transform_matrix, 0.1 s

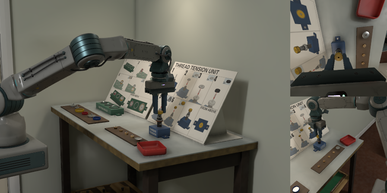R 606 -211 102, 1 1 -100, -99 12 0, 26. Camera -390 -1490 469, 58 80 -19, 81 -59 0
matrix: -0.125 -0.992 0.005 0.606 -0.992 0.125 0.011 -0.211 -0.011 -0.004 -1.000 0.102; gripper: 0.026

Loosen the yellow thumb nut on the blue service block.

matrix: 0.340 -0.940 0.008 0.605 -0.941 -0.340 0.008 -0.212 -0.005 -0.010 -1.000 0.103; gripper: 0.017
